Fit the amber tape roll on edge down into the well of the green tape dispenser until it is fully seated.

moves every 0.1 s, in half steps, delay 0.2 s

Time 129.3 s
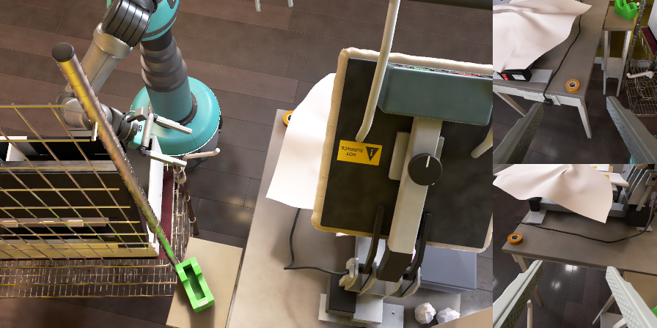C567 R470807390584553492489502401080e387823431 L528801495514560421401509489080e498808590

hold
Re508506498
Re522516497
Re530522497
R502500501500500500460e532520494
R507506502497498503460e521512495
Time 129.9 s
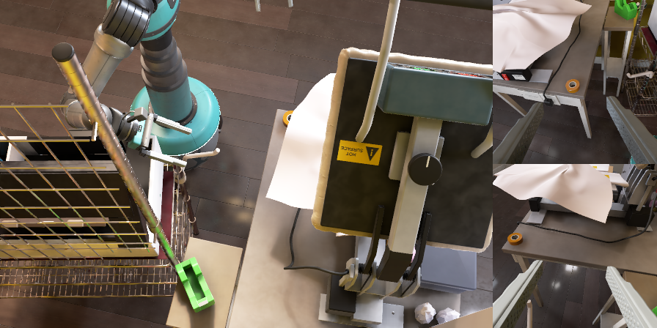C567 R470807390584553491489502401080e389824431 L528801495514560421401509489080e498808590

R514512507493494506460
R523520511488488511462
R535528516485484514500
R542536519482480519500
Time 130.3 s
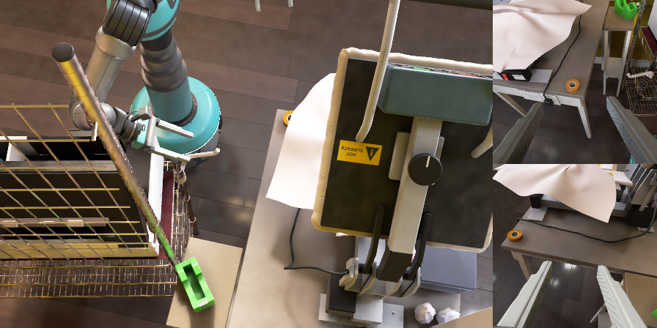C567 R472809391583555492492498400052e394827430 L528801495514560421401509489080e498808590

R546540522478478520500
R548540521476478520500e521494470
R546540522476478520500e525494467
R546538522476476520500e520484462
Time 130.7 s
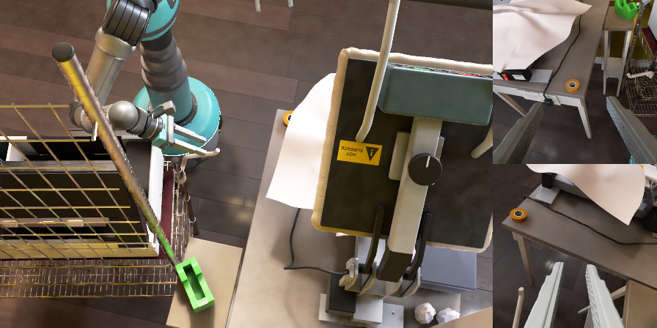C567 R481817395576565495508483402028e395825425 L528801495514560421401509489080e498808590

R544536520476476520500
R544536520476476518500
R501504494502500500500
hold
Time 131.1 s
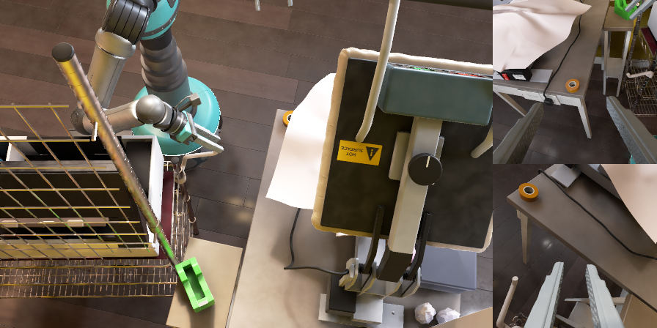C567 R490823399567574495525471407028e399822418 L528801496514560421401509489080e499808590

hold
hold
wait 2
Re488488495
R499502494500500500500e472470488
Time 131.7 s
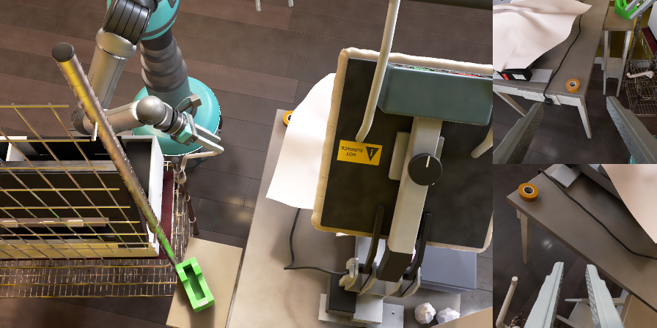C567 R490824399567574496525472407028e399822418 L528802496514560421401509489080e498808590

R499500496500500500500
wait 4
R499502496
R499494496e500492500 L499492496e500492500
R499478496e500476500 L499476496e500476500
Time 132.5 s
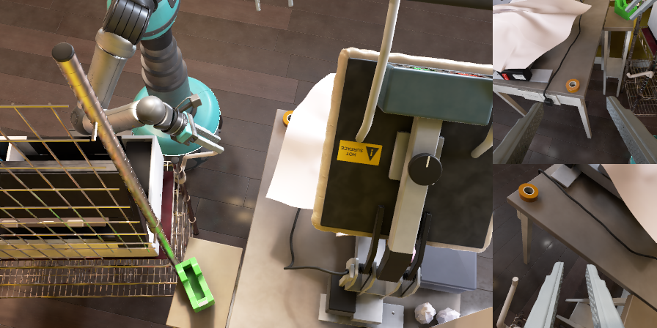C567 R490824400567574496525472407028e399822418 L528801496514560421401509489080e498808590

R499458496e501460498 L500460498e502460500
R500448502e503454495 L500450500e504452499
R500448502e502454493 L500448500e505452497
R500456498e500458498 L500456498e502458500
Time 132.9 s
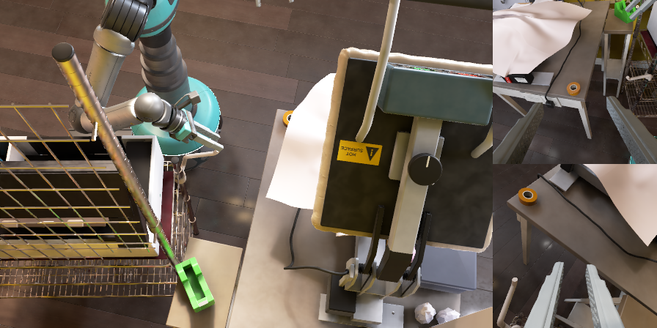C567 R490818399567574496525472407028e399818417 L528795495514560421401509489080e499804590

R500460498e500460500 L500460500e500460500
R500468500e497464505 L500468500e496464501
R500482500e496472509 L500480500e492474502
L500496500
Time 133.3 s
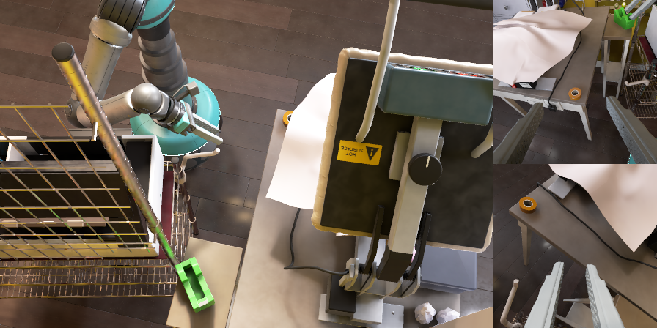C567 R490808399567574496525472407028e399808417 L528785495514560421401509489080e499794590

hold
hold
L500498500
hold
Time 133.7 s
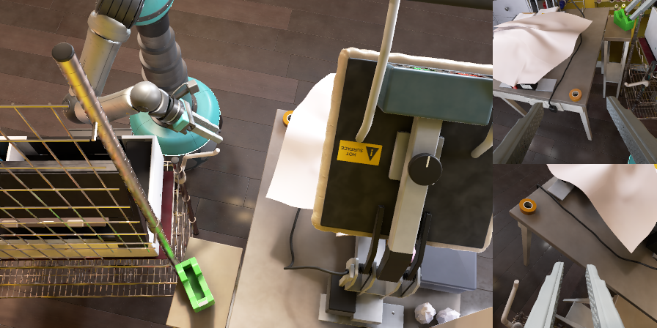C567 R490807399567574496525472407028e399805418 L528784495514560421401509489080e498791590

R505502505499498502500
R511504510497494503500
R520508516491488506500
R530514523488482511500
R540518529485478514500
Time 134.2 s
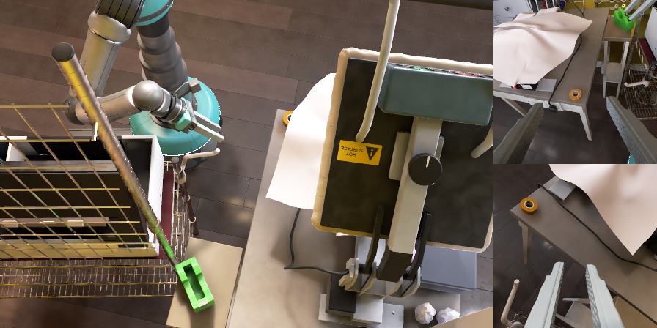C567 R491808400566575496527471408028e399804417 L528784495514560421401509489080e498791590

R545520532481474515500
R543520535481472515500
R543520535481472515500
R543520535481474515500
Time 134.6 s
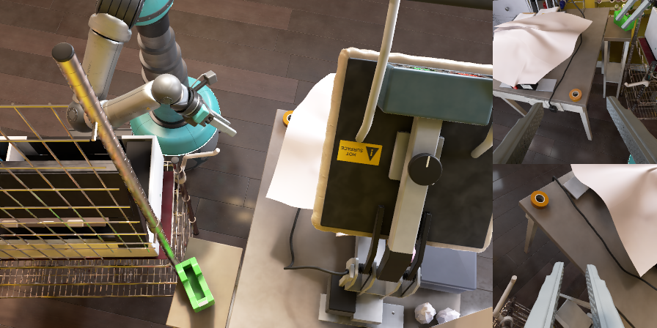C567 R499811406559580497544465417028e405798408 L528784495514560421401509489080e498791590

R542520535479474515500
R539524534479472515500
R537524532481472513500e571480480
R536526530481474513500e574516500
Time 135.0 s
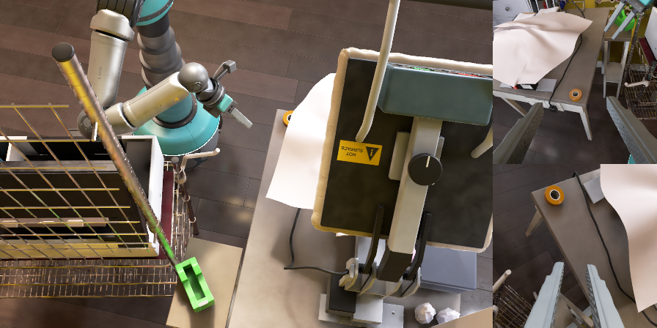C567 R508816414550587496563460434028e417787396 L528784495515560421401509489080e498791590

R537526532479474513500
R534526531477472514500
R532526529477472514500
R529526528478474512500
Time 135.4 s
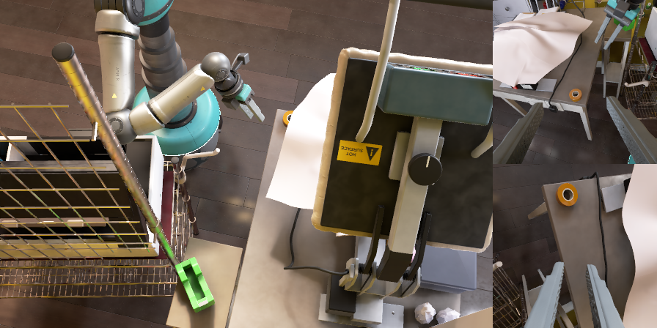C567 R515821419542590490578458454028e433787395 L528784495515560422401509489080e498791590

R529528528478474512500
R527528524476474512500
R526528522474474512500
R524528523476474510500
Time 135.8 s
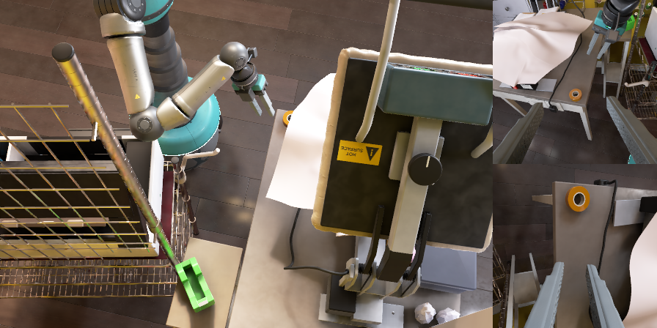C567 R522827425536592482589461477028e447794400 L528784495514560421401509489080e498791590

R524528523476474510500
R522530521476476510500
R521530520475476508500
R521530520475474508500
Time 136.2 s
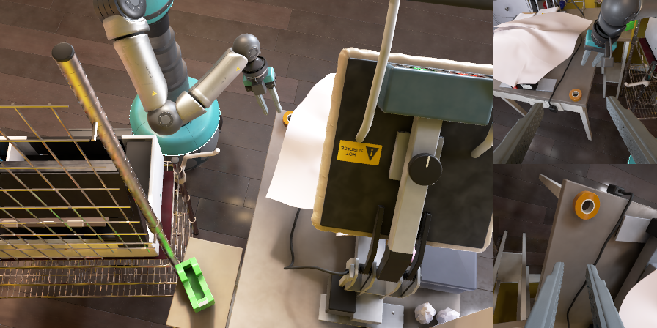C567 R527834430533590472594467502028e457797406 L528784495514560421401509489080e498791590

R519530518475474508500
R519530518475476508500
R519532518474476511500
R519532518474474511500
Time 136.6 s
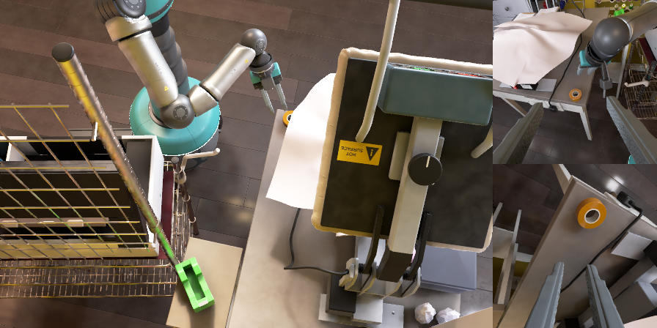C567 R532840434533586461594475525028e464799412 L528784495514560421401509489080e498791590

R517532519475474508500
R516528517477476508500
R516526515479478507500e521500520
R511522512483484506500
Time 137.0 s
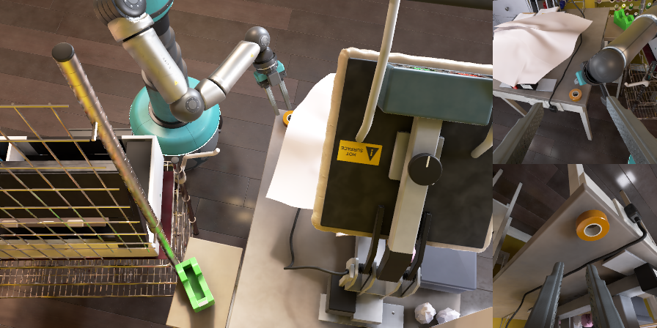C567 R536847438535580452588489546028e469801418 L528784495514560421401509489080e498791590

R508514508488488503500
R503506503494494501500
R500502502
hold
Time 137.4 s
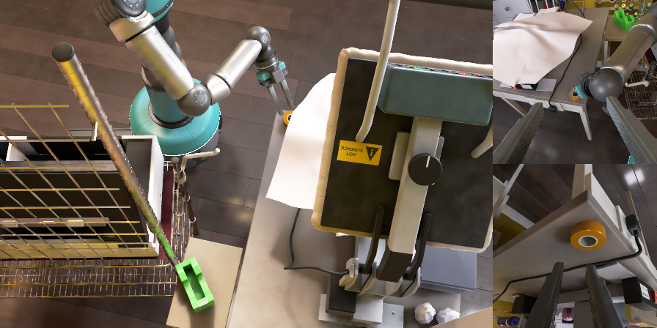C567 R538852441538575446582499557028e473801421 L528784495514560421401509489080e498791590

hold
R501512496
R504526491
R507538486
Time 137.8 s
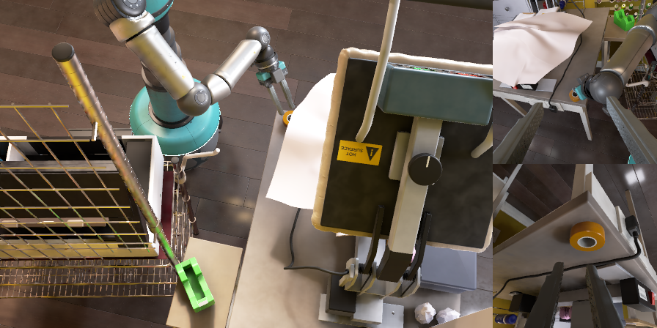C567 R539852441539575446582500558028e473801422 L528784495514560421401509489080e498791590

R507544486
R504542491
R501534496
R500522500
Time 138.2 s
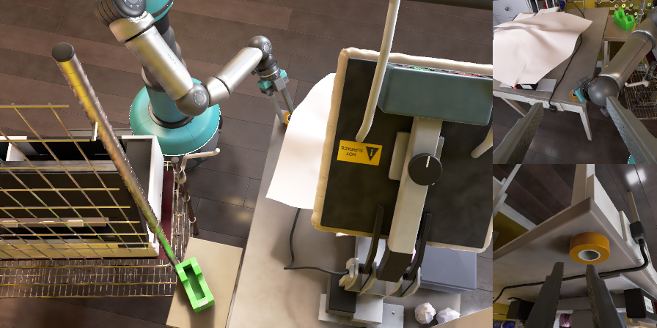C567 R540860438538575446582500558028e472803422 L528784495514560421401509489080e498791590

R500516500
hold
hold
R500500500
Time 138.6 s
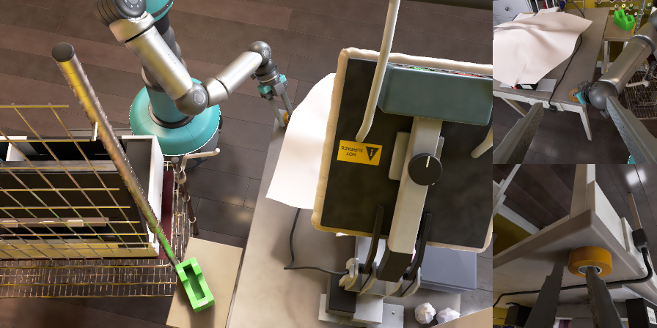C567 R540865438539575446582500558028e471805424 L528784495514560421401509489080e498791590

hold
R500500500500500500495
hold
R500500500500500500495
hold
R500500500500500500495
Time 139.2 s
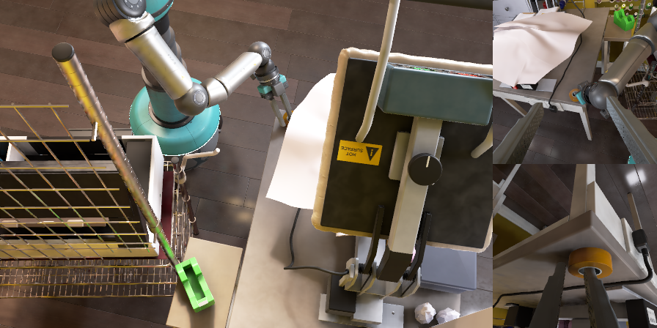C567 R540865438539575446582500558023e471805424 L528784495514560421401509489080e498791590

hold
R500500500500500500495
hold
R500500500500500500495
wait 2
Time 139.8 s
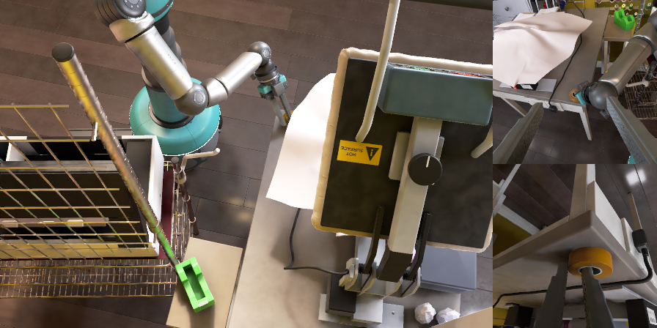C567 R540865438539575446582500558017e471805424 L528784495514560421401509489080e498791590

R500488498500500502504
R496476493499498502500e505486486
R488464476496498507500
R477460458495498514500
R466466436493496522500
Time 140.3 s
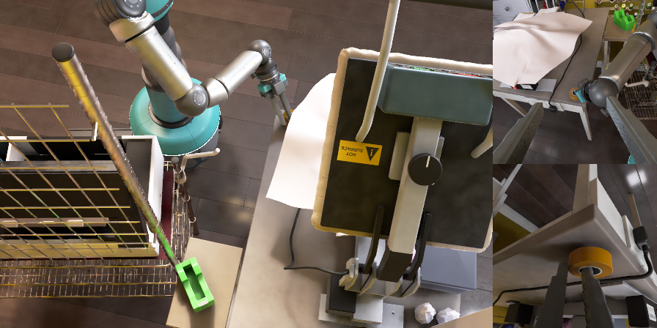C567 R539862437538575446581501559017e471803422 L528784495514560421401509489080e498791590

R457472418488494528500
R451478409487494532500
R450478405487496532500e476460450
R450478403487496532500e474458453
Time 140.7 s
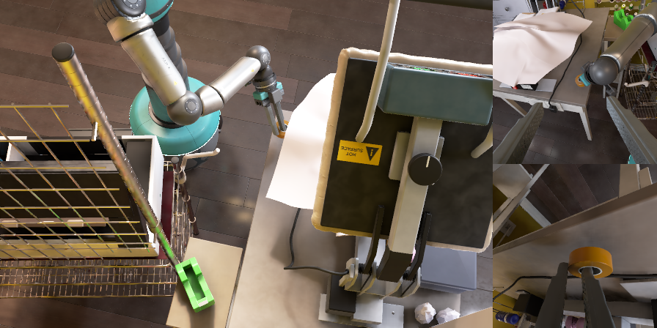C567 R532855422527577442577519561017e468798413 L528784495514560421401509489080e498791590

R450480403488496534500e472462460
R448478404488496534500e471464464
R450476403487496532500
R452476405487496532500
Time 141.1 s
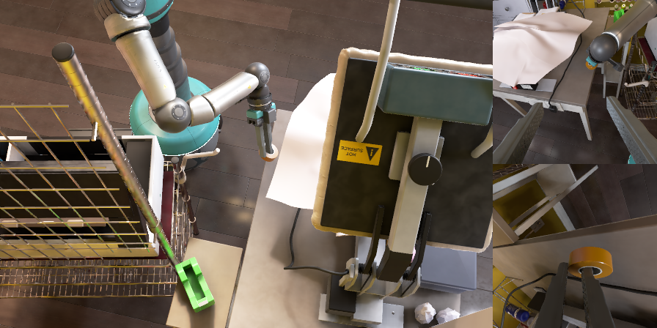C567 R521850401511576436567542561017e462789403 L528784495514560421401509489080e498791590

R451474403487496532500
R451472403487496532500
R452472405487498530500
R454470404485498530500
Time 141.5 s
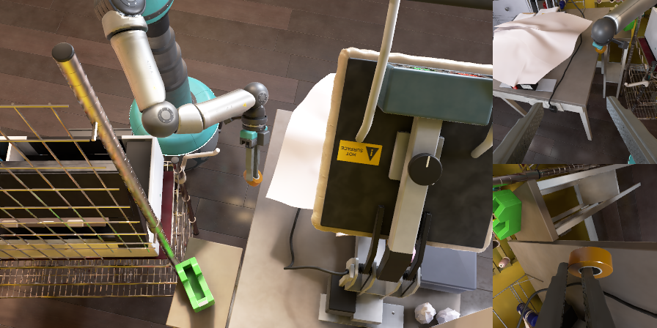C567 R510845381496570429553562558017e455783397 L528784495514560421401509489080e498791590

R454470406485498530500
R454468404487498530500
R456466404487498530500e487476489
R456464406487498530500
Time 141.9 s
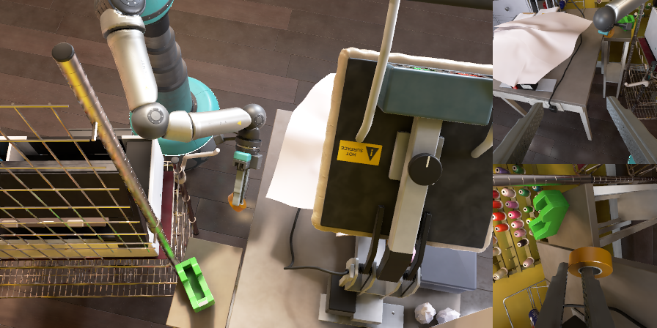C567 R500839360482560422536578551017e451778394 L528784495514560421401509489080e498791590

R456464406487500530500
R457466408486500528500
R459464407486500528500
R458462405486500528500
